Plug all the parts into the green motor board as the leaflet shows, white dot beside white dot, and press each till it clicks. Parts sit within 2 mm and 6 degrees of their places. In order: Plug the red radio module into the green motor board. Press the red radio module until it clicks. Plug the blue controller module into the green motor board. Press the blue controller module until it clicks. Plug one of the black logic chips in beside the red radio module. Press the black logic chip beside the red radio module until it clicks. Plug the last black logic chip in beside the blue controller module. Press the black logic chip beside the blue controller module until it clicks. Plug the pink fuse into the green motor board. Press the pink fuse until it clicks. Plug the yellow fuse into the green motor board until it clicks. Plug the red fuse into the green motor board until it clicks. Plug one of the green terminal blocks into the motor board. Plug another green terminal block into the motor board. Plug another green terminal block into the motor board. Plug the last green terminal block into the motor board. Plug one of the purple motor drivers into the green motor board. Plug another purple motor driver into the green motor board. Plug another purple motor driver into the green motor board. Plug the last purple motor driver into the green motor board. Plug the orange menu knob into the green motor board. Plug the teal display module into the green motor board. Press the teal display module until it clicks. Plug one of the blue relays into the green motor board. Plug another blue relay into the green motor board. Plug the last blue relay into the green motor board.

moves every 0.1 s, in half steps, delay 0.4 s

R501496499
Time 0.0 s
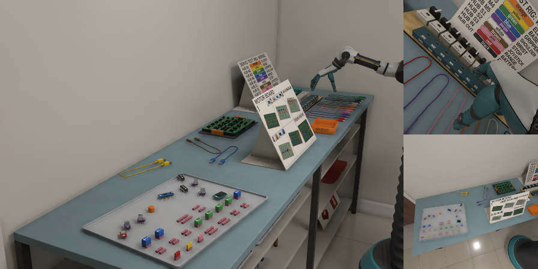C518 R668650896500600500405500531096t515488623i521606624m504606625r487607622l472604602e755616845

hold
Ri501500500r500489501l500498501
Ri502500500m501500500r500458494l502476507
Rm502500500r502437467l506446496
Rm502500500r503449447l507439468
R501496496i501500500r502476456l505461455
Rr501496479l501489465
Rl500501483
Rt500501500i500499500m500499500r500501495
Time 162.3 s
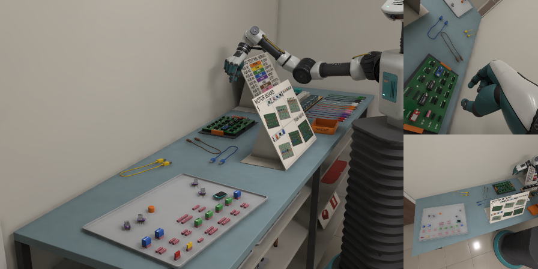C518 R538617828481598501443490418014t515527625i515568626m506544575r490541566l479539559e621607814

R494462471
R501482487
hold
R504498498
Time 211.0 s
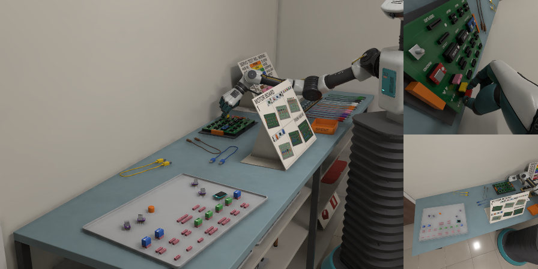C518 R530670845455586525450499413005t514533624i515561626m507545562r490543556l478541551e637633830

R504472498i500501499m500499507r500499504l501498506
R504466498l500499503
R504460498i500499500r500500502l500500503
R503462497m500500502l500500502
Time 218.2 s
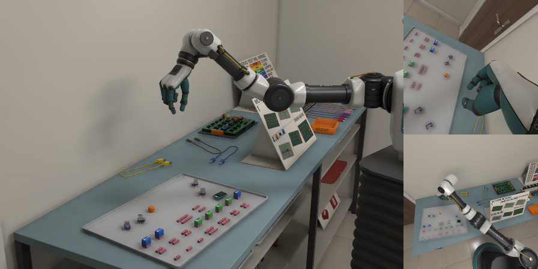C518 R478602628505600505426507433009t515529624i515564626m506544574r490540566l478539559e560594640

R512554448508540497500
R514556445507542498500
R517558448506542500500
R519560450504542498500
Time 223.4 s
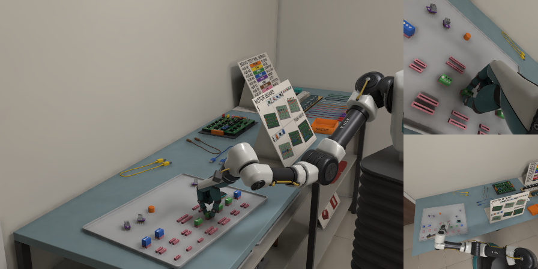C518 R502673588500600500419500559002t515535624i516558625m506544572r490540564l479539558e591646611

R503476500
R500464503m500500497r500501497l500500498
R495450512
R483436528499500499500m500500497r500501498l500501498
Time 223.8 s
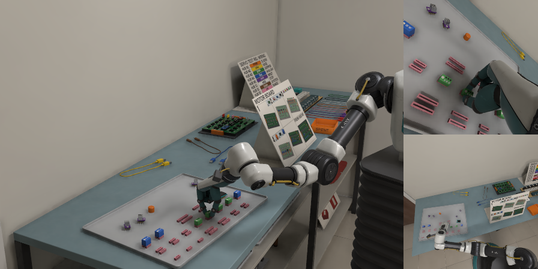C518 R502672588500600500419500559001t515535624i517558625m506544568r490540560l479540555e591646611

R468426547496498496500
R454418566494496495500m500500497r499501498l500501498
R450418576494492495500
R452420583494492495500
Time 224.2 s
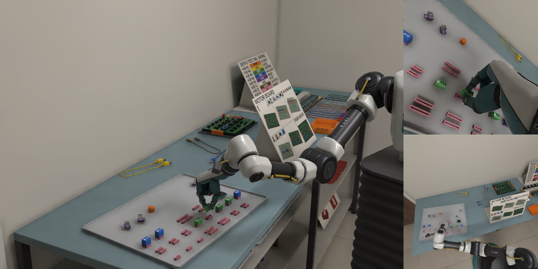C518 R501664590500600500419500559001t515535624i517558625m507544566r490541558l479540553e588643611

R453420587494490495500m500501499r500502499l500501499
R455420589493490496500
R459420590493490496500
R465422592491490498500
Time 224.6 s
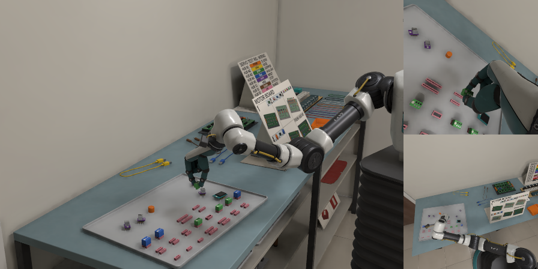C518 R491650604504600496417505556001t515535624i517558625m507544563r490542556l478541551e577636619

R468420595491488498500
R474422598491486498500
R479420597490486499500
R486424598490486499500
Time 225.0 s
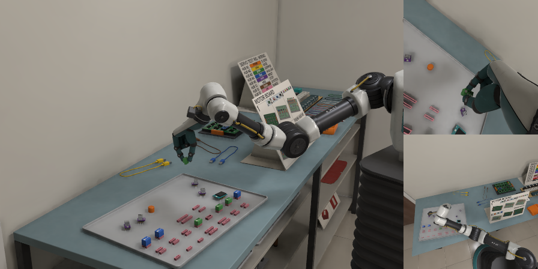C518 R483636620507599492414510550002t515535624i517558625m507545562r490543555l478542550e568626630

R491422600487486499500
R497424602486486501500
R502424605485484502500
R508428604483484504500
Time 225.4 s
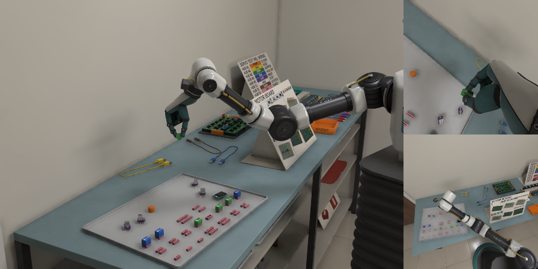C518 R478622639510599486410515541002t515535624i517558625m507545562r490543555l478542550e562615642

R514432604483482504500
R517440597483482504500
R520450585485484505500t503514495
R519464560487488505500
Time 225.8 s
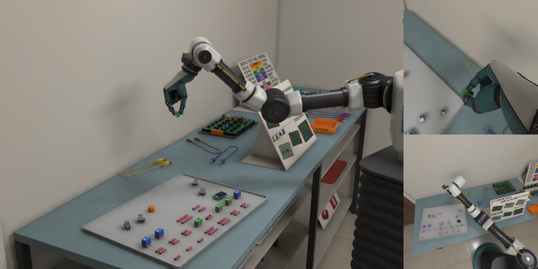C518 R478606661511596476406518528002t515535624i517558625m507545562r490543555l478542550e560604656

R513480531
hold
hold
R504498498500500500500
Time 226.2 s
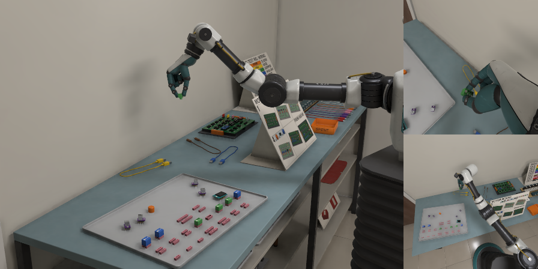C518 R480599675512594469403518518002t516535624i517558625m507545562r490543555l478542550e561595667

hold
B499499500
B497497499
B494494497
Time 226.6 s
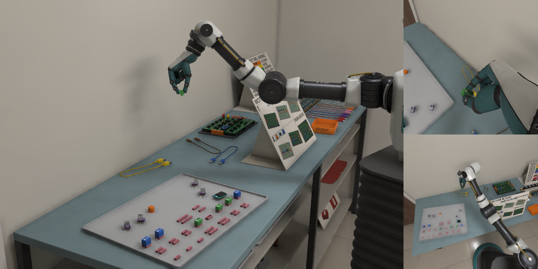C518 R480598675512594468403518517002t516535624i517558625m507545562r490543555l478542550e561594667

B490491495
B487488493
B483485491
B481483490
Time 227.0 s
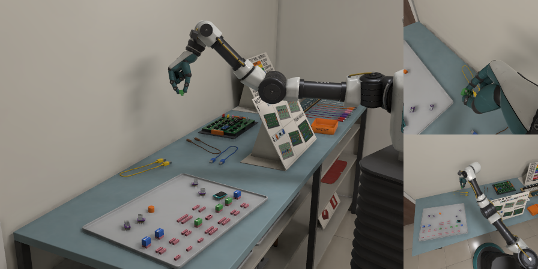C518 R481598678512594468403518517002t516535624i517558625m507545562r490543555l478542550e562594670

B477480488
B475477487
B472475486
B470473484
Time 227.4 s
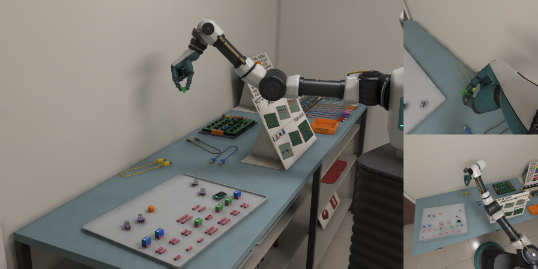C518 R483598692511594468404518519002t516535624i517558625m507545562r490543555l478542550e564594682

B468471483
B467470483
B465469482
B464468481
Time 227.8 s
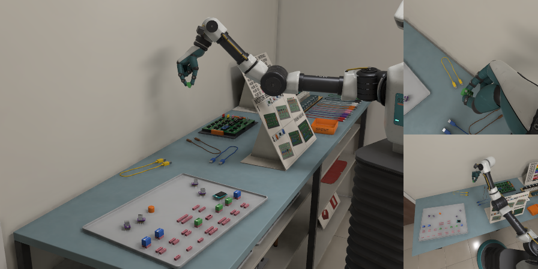C518 R488598715509594467404518523002t516535624i517558625m507545562r490543555l478542550e569594701

B463467481
B462466481
B463467481
B464468481
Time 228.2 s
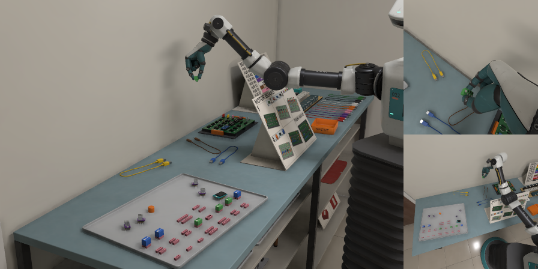C518 R497598744508594467406518528002t516535624i517558625m507545562r490543555l478542550e576594726

B463467481
B465469482
B465469482
B468471483
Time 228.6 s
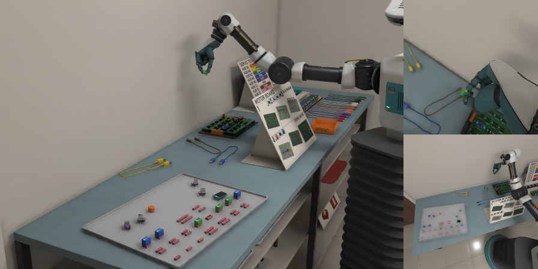C518 R507598774506594466408518534002t516535624i517558625m507545562r490543555l478542550e585594752

B469472484
B471474485
B474477486
B477479488
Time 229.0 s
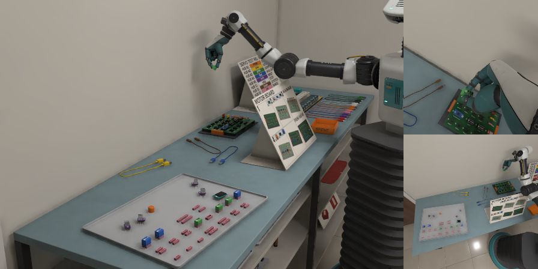C518 R519598805504594466410518539002t516535624i517558625m507545562r490543555l478542550e595594776

B480481489
B483484491
B486487493
B489490495
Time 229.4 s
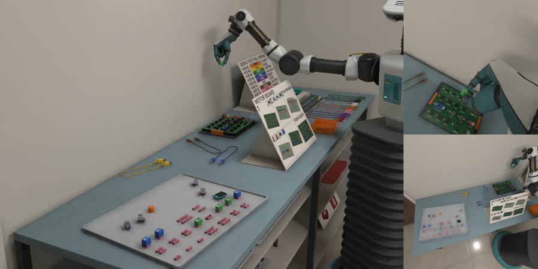C518 R527598823503594466411518542002t516535624i517558625m507545562r490543555l478542550e603594794

B492493496
B496497497
hold
hold
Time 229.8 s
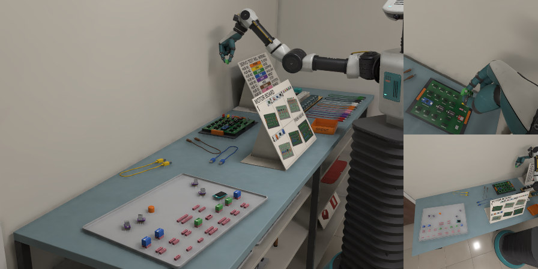C518 R533598835502594466412518544002t516535624i517558625m507545562r490543555l478542550e608594804

hold
hold
hold
hold
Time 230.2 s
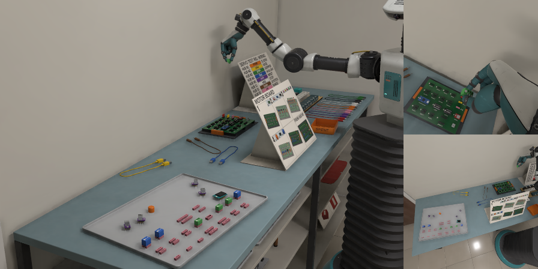C518 R534598836502594466412518544002t516535624i517558625m507545562r490543555l478542550e609594805

hold
hold
R506522503504500498500
R507552507508498497500
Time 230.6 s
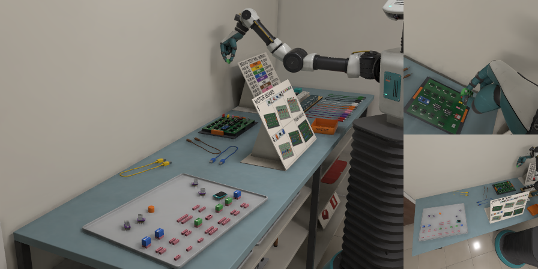C518 R534598837502594466412518544002t516535624i517558625m507545562r490543555l478542550e609594805

R509584511513498495500
R507598507517498494500
R504610496522496493500
R498612485525496496500
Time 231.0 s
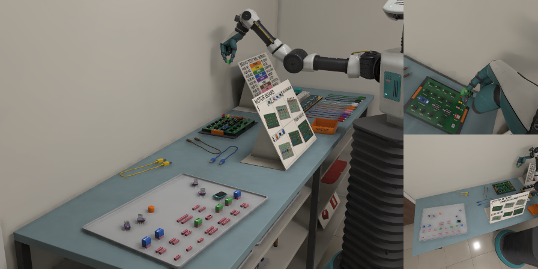C518 R534603837503595468412518544002t516535624i517558625m507545562r490543555l478542550e611598807

R486610477526500502500
R478608477526504507500
R469608477523504510500
R467608483519504512500
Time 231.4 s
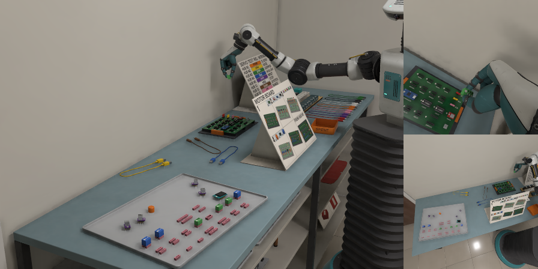C518 R534626838507598484412514545002t516535624i517558625m507545562r490543555l478542550e619613815

R471602487512504511500
R481596491509502508500
R491574495505502507500
R498554496
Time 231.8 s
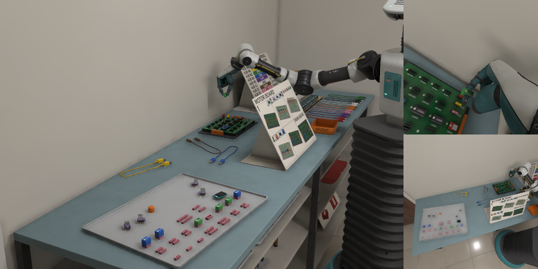C518 R528644835502600497413503548002t516535624i517558625m507545562r490543555l478542550e624625814

R501530499
R501510499501500501500
hold
R504496498
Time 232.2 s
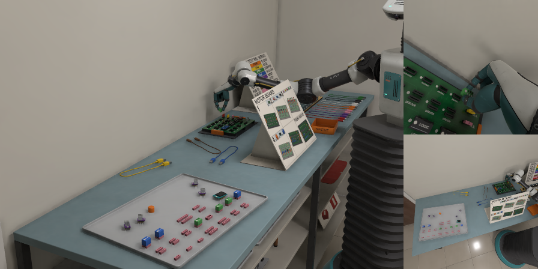C518 R525661834498600500413498550002t516535624i517558625m507545562r490543555l478542550e626633811

hold
hold
R504504498
R503512500
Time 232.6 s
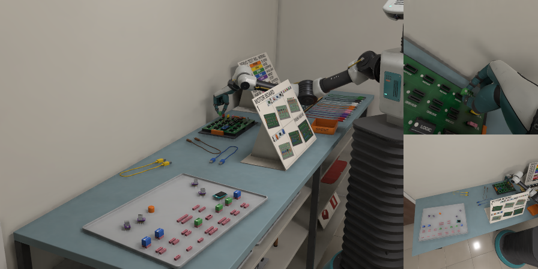C518 R525662834497600501413497550002t516535624i517558625m507545562r490543555l478542550e626633811

R503516500500500497500
R503512500
R501508499
R503504500
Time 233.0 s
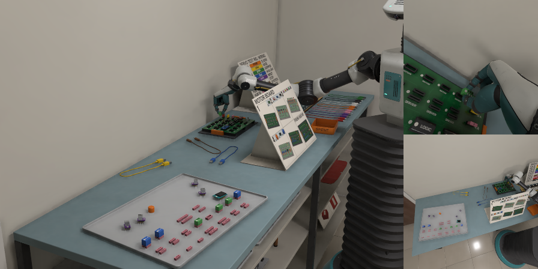C518 R525664834498600501413498550002t516535624i517558625m507545562r490543555l478542550e626634811

R504502498
R504502498
R504502498
R503502500
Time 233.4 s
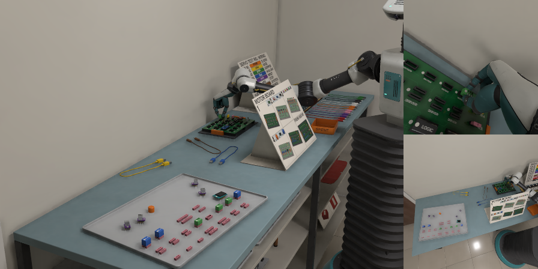C518 R525667834499600501413499550002t516535624i517558625m507545562r490543555l478542550e626635809

hold
R504498498
hold
hold
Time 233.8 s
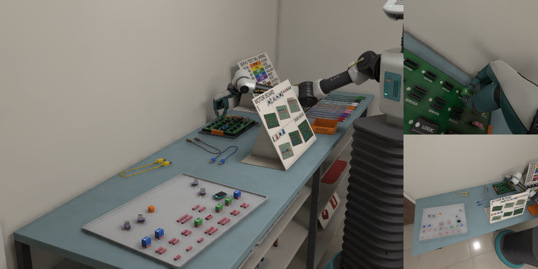C518 R525668834499600501413499550002t516535624i517558625m507545562r490543555l478542550e626635809

hold
hold
hold
hold
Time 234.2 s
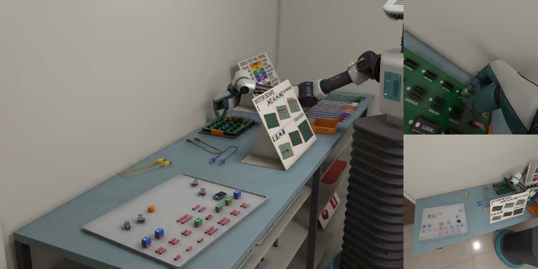C518 R525668834499600501413498550002t516535624i517559625m507545562r490543555l478542550e626635809

hold
R504498498
R504500498
R504504498
R504504498
R504504498
R504506498
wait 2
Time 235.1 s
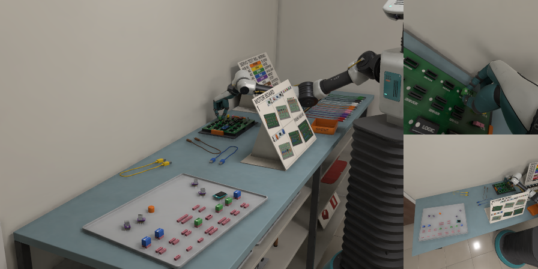C518 R525669834499600501413498550002t516535624i517559625m507545562r490543555l478542550e626635809

hold
R504502498t501506499i501492498
R504498498t500501500i500499500
Rt500498500i500502500
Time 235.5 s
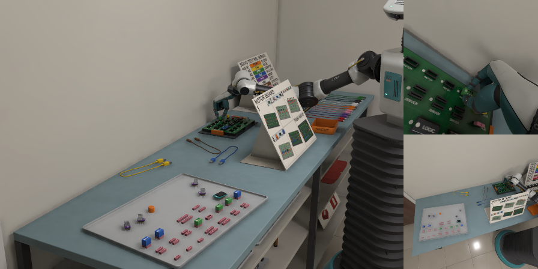C518 R525669834498600501413498550002t516535624i517559626m507545562r490543555l478542550e626636809

Rt500497500i500503500
R504492498
R504482498
R504470498i499501500m500500501r500499501l500500501
R504462498t499499500m500499505r500498504l500498504
R507450501499500499500t499498500m500499507l501497504
R510440504497500497500m500499504r500498506l501499503
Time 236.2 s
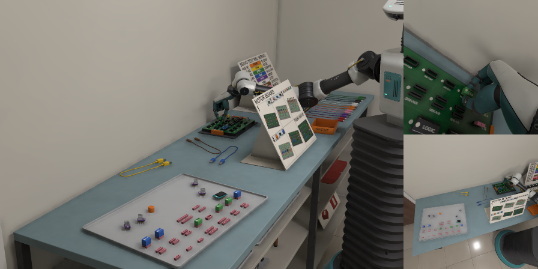C518 R525668834499600501413499550007t516532624i517562626m507545562r490543555l478542550e626635810

R519422509493500493500m500500506r500500504l501500502
R525404512488500489500m500500505r500500503l500500502
R532388513485498487500m500500505r500500502
R535384512484496488500r500500502l500500502
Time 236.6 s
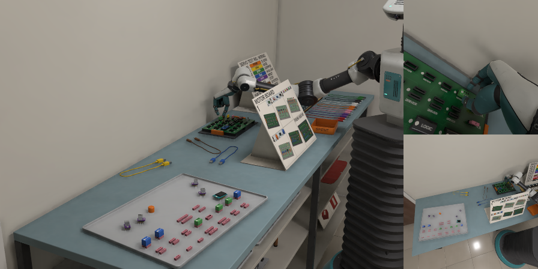C518 R526661834500600500413500550008t515530624i516563626m507544568r490541560l478539554e626632811

R536382511481496491500r500500502
R534382510477494493500r500500502l501500502
R530380506476492497500
R523378502473490503500
